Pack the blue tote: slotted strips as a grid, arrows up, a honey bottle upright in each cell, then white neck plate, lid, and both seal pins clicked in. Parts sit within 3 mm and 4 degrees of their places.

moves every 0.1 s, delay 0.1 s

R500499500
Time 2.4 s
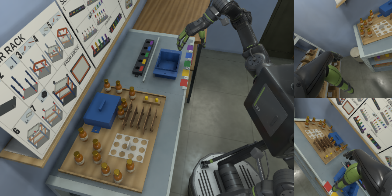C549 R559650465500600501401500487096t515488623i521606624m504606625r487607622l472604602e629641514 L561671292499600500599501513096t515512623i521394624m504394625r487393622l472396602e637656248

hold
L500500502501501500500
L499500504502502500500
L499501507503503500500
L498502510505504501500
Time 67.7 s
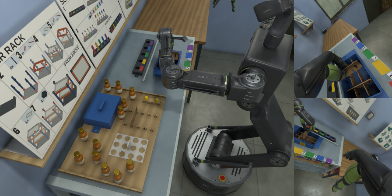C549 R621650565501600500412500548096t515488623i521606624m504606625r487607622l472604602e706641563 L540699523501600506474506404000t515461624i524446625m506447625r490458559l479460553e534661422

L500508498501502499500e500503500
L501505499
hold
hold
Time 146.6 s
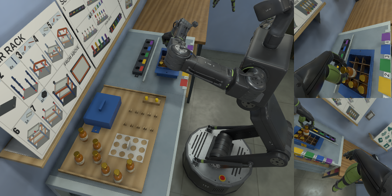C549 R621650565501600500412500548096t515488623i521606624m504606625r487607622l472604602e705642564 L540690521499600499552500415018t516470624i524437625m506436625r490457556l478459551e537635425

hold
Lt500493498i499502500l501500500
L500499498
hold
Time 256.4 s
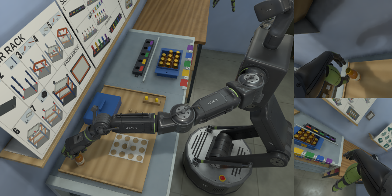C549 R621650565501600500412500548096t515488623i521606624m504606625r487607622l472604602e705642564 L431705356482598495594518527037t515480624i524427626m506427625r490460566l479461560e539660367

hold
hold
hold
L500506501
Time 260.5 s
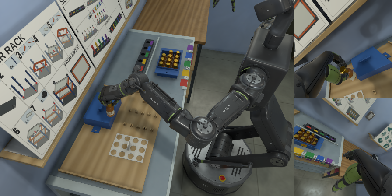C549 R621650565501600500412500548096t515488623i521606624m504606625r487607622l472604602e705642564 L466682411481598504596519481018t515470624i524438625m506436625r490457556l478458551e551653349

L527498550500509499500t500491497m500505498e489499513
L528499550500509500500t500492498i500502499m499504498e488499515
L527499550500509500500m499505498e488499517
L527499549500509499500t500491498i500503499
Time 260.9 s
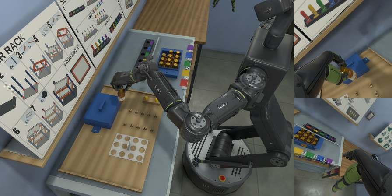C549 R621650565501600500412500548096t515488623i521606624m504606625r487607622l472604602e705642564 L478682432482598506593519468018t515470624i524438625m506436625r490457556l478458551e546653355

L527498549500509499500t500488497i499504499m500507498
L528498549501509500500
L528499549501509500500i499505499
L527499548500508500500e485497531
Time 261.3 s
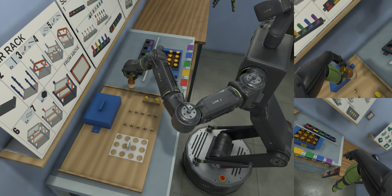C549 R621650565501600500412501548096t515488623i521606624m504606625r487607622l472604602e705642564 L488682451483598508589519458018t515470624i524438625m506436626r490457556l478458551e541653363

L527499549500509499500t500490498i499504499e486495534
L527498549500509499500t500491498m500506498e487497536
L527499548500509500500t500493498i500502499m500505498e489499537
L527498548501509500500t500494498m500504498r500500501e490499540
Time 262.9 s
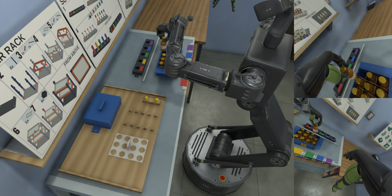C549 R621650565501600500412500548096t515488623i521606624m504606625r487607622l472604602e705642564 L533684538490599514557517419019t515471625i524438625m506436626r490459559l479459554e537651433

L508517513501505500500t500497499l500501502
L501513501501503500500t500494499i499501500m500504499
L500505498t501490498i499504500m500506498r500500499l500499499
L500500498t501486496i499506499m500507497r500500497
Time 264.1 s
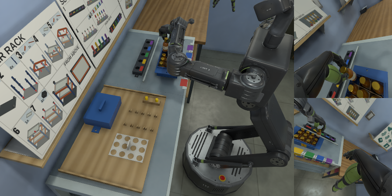C549 R621650565501600500412500548096t515488623i521606624m504606625r487607622l472604602e705642564 L536690544492598516551518416019t516471625i524438626m507436626r490458559l479459553e540655439

Lr500501503l500501503
hold
Lt500493499m499504499
Lt500490498i499502500m499505498r500499499l500499499
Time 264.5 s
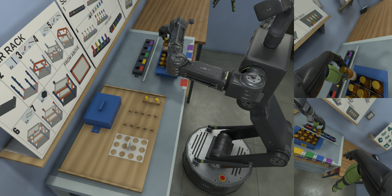C549 R621650565501600500412500548096t515488623i521606624m504606625r487607622l472604602e705642564 L536690543492598516551518416019t516472625i524438625m507437626r490460562l479460557e540655438

Lr500499498l501499498
Lt500493498r500500497
Lt500495498m500504498r499499498l500500498
Lt500496499i500501500m500503499l500500499
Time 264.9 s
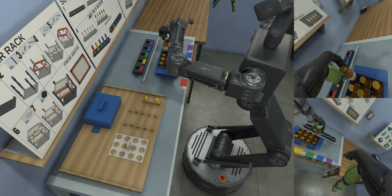C549 R621650565501600500412500548096t515488623i521606624m504606625r487607622l472604602e705642564 L536690543492598516551518416019t516471624i524438625m506437626r490459560l479460554e540655438

Lt500496499r500500501l500500501
L500502498499499500500t500494499i500501499
L498506498498499498500
L498508499498500498500t500495499
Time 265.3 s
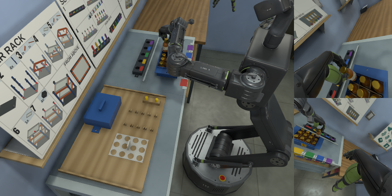C549 R621650565501600500412500548096t515488623i521606624m504606625r487607622l472604602e705642564 L535692543493599514552516416019t516471625i524437625m506437626r490459561l479460555e540655439

L499508499499500498500t500494499i500502500m500504499
L500509499t500493498m500505498r500500499l500500499
L500509499t500492498
L501505498t500494498m500504498
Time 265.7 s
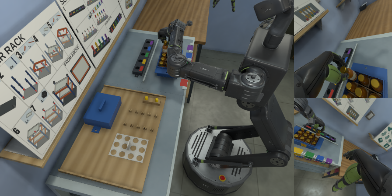C549 R621650565501600500412500548096t515488623i521606624m504606625r487607622l472604602e705642564 L535696543495599513552514416018t516471624i524438626m506437626r490459560l478460555e541658439

L501501498t499495499
Lt499496499i499501499
Lr500500501l501500501
Lt500495499m501503499
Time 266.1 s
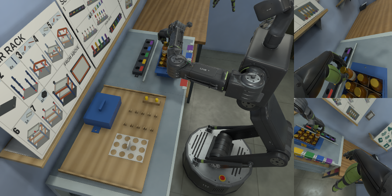C549 R621650565501600500412500548096t515488623i521606624m504606625r487607622l472604602e705642564 L535697543494599513552514416019t515472625i524438625m506437626r490459560l478460554e540658439

L500501499t500492499i500502500m500504499
L500505500501501500500t500489497i500504499m500505498r500499498l500500499
L500508500l500500498
L500508499t500493498i500503499r500500497
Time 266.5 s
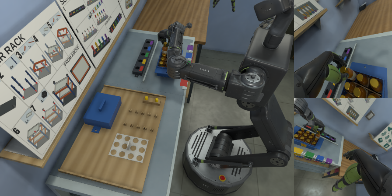C549 R621650565501600500412500548096t515488623i521606624m504606625r487607622l472604602e705642564 L535699544495599514551514415018t515470624i524438625m506437626r490458559l479460554e541660439

L500512498t500495499i500501500m500504498r499500499l500499498
L500518498l500499500e501507501
L500522498r500500501
L501521499m500504499l501501501
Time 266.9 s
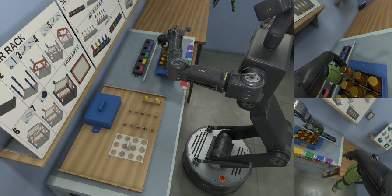C549 R621650565501600500412500548096t515488623i521606624m504606625r487607622l472604602e705642564 L535706544495599514551514415019t515471625i524438625m506437626r490458558l478459553e541662439

L501517499t500495499r500500501
L501511499m500503499r500500501l501501501
Lt500496499i499501500r500500502l500500501
L500500498l500500502
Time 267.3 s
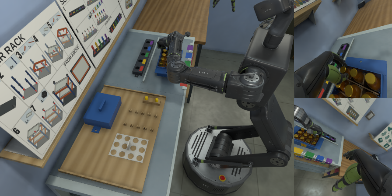C549 R621650565501600500412500548096t515488623i521606624m504606625r487607622l472604602e705642564 L535713544495599514551514415019t515471625i524438625m506437626r490459560l479460554e541666439

L500499498t500497499r500500502
Lr500501502l500501502
hold
Lt500494499
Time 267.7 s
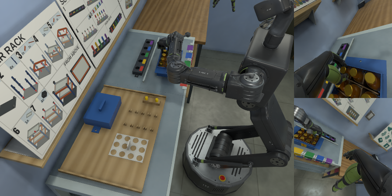C549 R621650565501600500412500548096t515488623i521606624m504606625r487607622l472604602e705642564 L535713544495599514551515415019t515472625i523438625m506437626r490459562l478461557e541667439

Lt500496500m500502500
Lt500499500i500501500m500501500
L500499499t500502500i500498500m500498500r500499499l500499499
Lt500504500i500496500m500496500
Lt500506500i500492500m500492500r500500501l501500500
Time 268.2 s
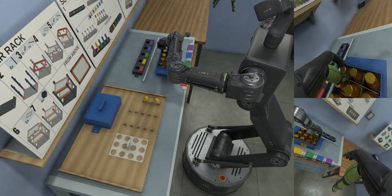C549 R621650565501600500412500548096t515488623i521606624m504606625r487607622l472604602e705642564 L535713544495599514551515415022t515474625i523437625m506436625r490459562l478460556e541667439

Lt500504499i500491500m500492500l500500501
Lt500501499i500494500m500492500r500501503l501501502
Li500499500l500500502
L501494499t500494500i500505500m500503500r500500503l500501502
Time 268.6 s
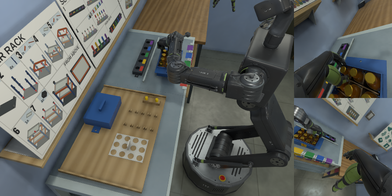C549 R621650565501600500412500548096t515488623i521606624m504606625r487607622l472604602e705642564 L535713544494599514551515415033t515477624i523429625m506429625r490460564l479461558e541667439

L501482499m500504500
L499469494500498500500i500505500m500504500
L496462484499494500500t500496500i500504500m500504500e493477491
L492464471499492499500m500504500e488476480
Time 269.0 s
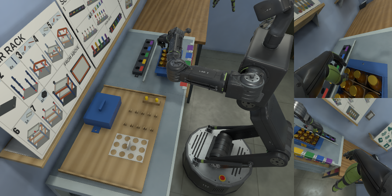C549 R621650565501600500412500548096t515488623i521606624m504606625r487607622l472604602e705642564 L534704542494599513553514416023t515472624i523434625m506432625r490460566l478461559e541663438

L487474457499492499500t500499500m500501500
L484487448499493499500t500491498i500505499m500504499r500500498l501499499
L483495445499493500500t500498500i500502500m500501500r500500499l501500500
L483499444499493500500t500492498i500504499m500504499r500500498l501499499
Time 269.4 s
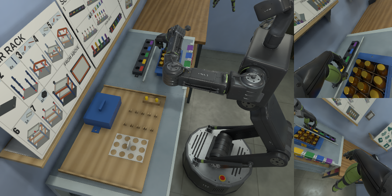C549 R621650565501600500412500548096t515488623i521606624m504606625r487607622l472604602e705642564 L529695524494599512562513423014t515466624i523439625m506436625r490460566l479461559e535657425

L483500444499494499500t500504501i500497501m500500501r500500501l500500501e492499451
L483500445499494499500e495498451
L483500444499493500500e499498452
L484500444499493500500i500499500
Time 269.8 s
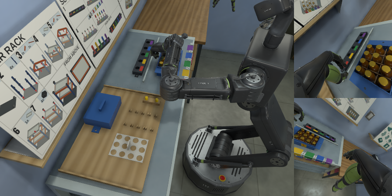C549 R621650565501600500412500548096t515488623i521606624m504606625r487607622l472604602e705642564 L521695497493599511571513430016t515468624i523437626m506437625r490460566l479461559e531657398

L484499444499493499500
L484500445499493499500t500501500
L484500446499494499500
L483500445499494500500e515495454
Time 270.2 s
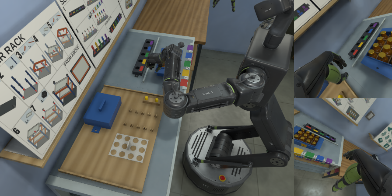C549 R621650565501600500412500548096t515488623i521606624m504606625r487607622l472604602e705642564 L515695477493599509577512437017t515469624i523437626m506437626r490460566l479461560e534657382

L483499445499493500500
L484499445499493499500
L483499445499493499500
L483500445499493500500
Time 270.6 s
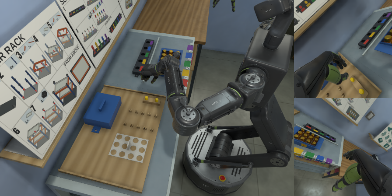C549 R621650565501600500412500548096t515488623i521606624m504606625r487607622l472604602e705642564 L508695453493599508583510445018t515470624i523437626m506437626r490460566l479461560e542656362

L483499446499493500500
L484499446499493500500
L484499446499493499500
L483499446499494499500
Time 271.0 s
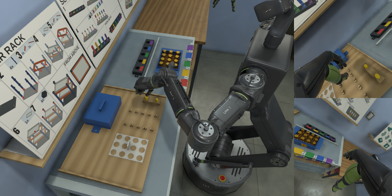C549 R621650565501600500412500548096t515488623i521606624m504606625r487607622l472604602e705642564 L500696427493600506589509455018t515470624i523437626m506437626r490460566l479461560e557655343

L483499446499494500500
L483500446499493500500
L483500446499493500500
L483499446499493500500
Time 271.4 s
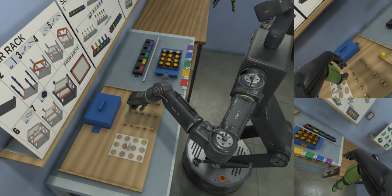C549 R621649565501600500412500548096t515488623i521606624m504606625r487607622l472604602e705642564 L493696403493600504593508464018t515470624i523437626m506437626r490460566l479461560e569654334

L483500446499494500500
L484503448499494500500
L485508453499493500500
L488513463499493500500
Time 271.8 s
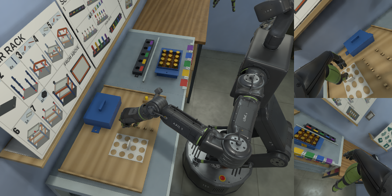C549 R621649564501600500412500548096t515488623i521606624m504606625r487607622l472604602e705642564 L487697383492600503596508471018t515470624i523437626m506437626r490460566l479461560e575653330

L494517481
L498515495500498500500
L500509500
L500503501
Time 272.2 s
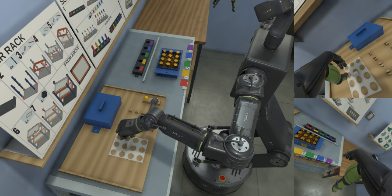C549 R621649564501600500412500548096t515488623i521606624m504606625r487607622l472604602e705642564 L485704375493600502597507477018t515470624i523437626m506437626r490460566l479461560e577652329

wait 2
L500499501
hold
L500499502
L500499503
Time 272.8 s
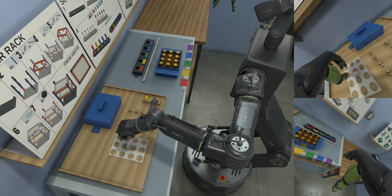C549 R621649564501600500412500548096t515488623i521606624m504606625r487607622l472604602e705642564 L485704376493600502597507477018t515470624i523437626m506437626r490460566l479461560e577652330

L499499503
hold
hold
L500501500
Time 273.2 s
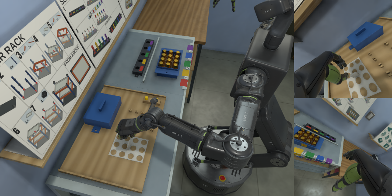C549 R621649564501600500412500548096t515488623i521606624m504606625r487607622l472604602e705642564 L485704377493600502597507477018t515470624i523437626m506437626r490460566l479461560e576652330

L500510501
L500520502499500499500
L500523502
L500522501
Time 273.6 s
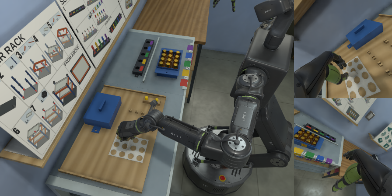C549 R621649564501600500412500548096t515488623i521606624m504606625r487607622l472604602e705642564 L485711377494600501597506477018t515470624i523437626m506437626r490460566l479461560e575653330

L501522501
L501521501
L500519500
L500516500
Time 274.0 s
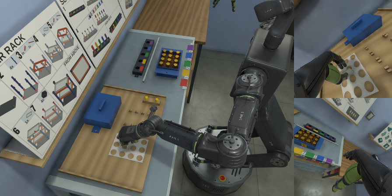C549 R621649564501600500412500548096t515488623i521606624m504606625r487607622l472604602e705642564 L485719377494600501597506477018t515470624i523437626m506437626r490460566l479461560e574653331

L500509500
L500503500
hold
Lt500495500i500506500m500505500
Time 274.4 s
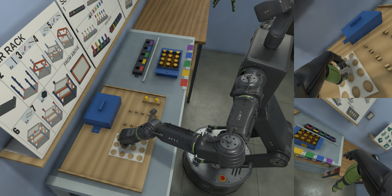C549 R621649564501600500412500548096t515488623i521606624m504606625r487607622l472604602e705642564 L485723377494600501597506477018t515470624i523437626m506437626r490460566l479461560e573654332

hold
Li500506500m500506500
Lt500496500i500506500m500506500
Lt500496500i500506500m500506500
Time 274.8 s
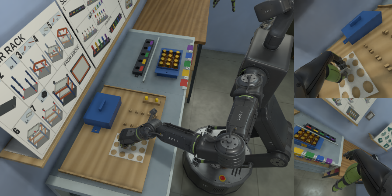C549 R621649564501600500412500548096t515488623i521606624m504606625r487607622l472604602e705642564 L485723377494600501597506477007t515465624i524443626m506442626r490460566l479461560e573654332

Lt500496500i500506499m500506499
Lt500498499i500503499m500502499
Lt501492497i499504498m500503498r500500498l500500499
Lt501486495i498506498m500505497r500500497l500500497
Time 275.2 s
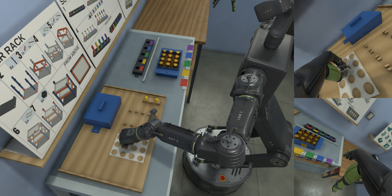C549 R621649564501600500412500548096t515488623i521606624m504606625r487607622l472604602e705642564 L485723377494600501597507477003t515465625i524447626m506446626r490460566l479461560e573654332

Lt501485494i498506497l501500497
Lt501485495i498508497m499507497r500500497
Lr500500497l501499498
Ll500500498
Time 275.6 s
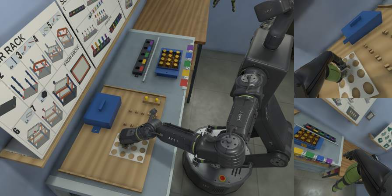C549 R621649564501600500412500548096t515488623i521606624m504606625r487607622l472604602e705642564 L485723377494600501597507477001t515463624i524447626m506446625r491460563l479461556e573654332

Lt502486495r499500497l500500498
Ll500500498
L500497500r500500497l500499498
L500486500t502487496m500506497r500499497l500499498
L500472501i499507498l500499498
L500458500t502488496
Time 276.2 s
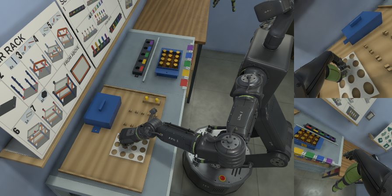C549 R621649564501600500412500548096t515488623i521606624m504606625r487607622l472604602e705642564 L485719377494600501597507477001t515463624i524447626m506446626r490459558l479460552e574653331

L501450501r500499499l500499499
L504448509500502500500t501488496
L508453519500505500500
L513467533500510500500i498506497r499499499
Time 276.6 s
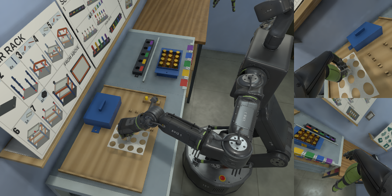C549 R621649564501600500412500548096t515488623i521606624m504606625r487607622l472604602e705642564 L485701378493600501597507476001t515463624i524447626m506446626r490458557l478459551e576652330

L517482545500514500500
L520492551500515500500
L521497553500515500500
L521500552500515499500
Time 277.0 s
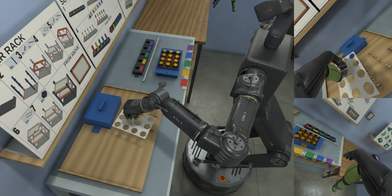C549 R621649564501600500412500548096t515488623i521606624m504606625r487607622l472604602e705642564 L492691396493600502591507459001t515463624i524447626m506446626r489458556l478458551e572653332

L521500552500515499500
L521500553501516500500
L521500553501516500500
L521499552500515500500e473503521
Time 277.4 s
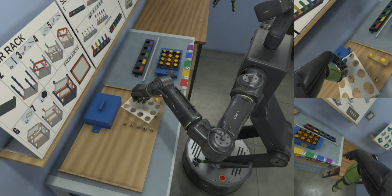C549 R621649565501600500412500548096t515488623i521606624m504606625r487607622l472604602e705642564 L501691418494600504579507439001t515463624i524447626m506446626r489458556l478458551e563655338

L521499552500515500500
L521499552501515500500
L522500552501515500500
L521499552501515500500
